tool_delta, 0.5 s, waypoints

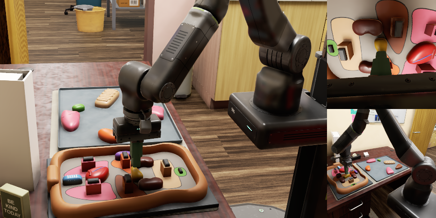R -42 584 934, -1 100 0, -94 -1 -34, 0. Camera 1401, 2 42 91, 100 -5 0

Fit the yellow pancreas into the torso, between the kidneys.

R500499525500500500500
